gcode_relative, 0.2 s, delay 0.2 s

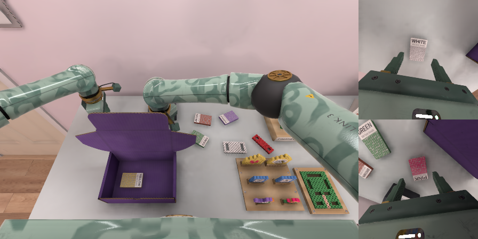R 442 61 71, 0 -1 -100, -74 67 0, 72. L 505 298 69, 0 -1 -100, -97 -23 0, 72. Base. Head 0 55. Camera 117 0 611, 57 0 -82, 0 -100 0

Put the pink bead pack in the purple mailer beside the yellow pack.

T1 G91 G1 X-2.5 Y0.6 Z-17.4 A0.0 B0.0 C-0.5 S67.0
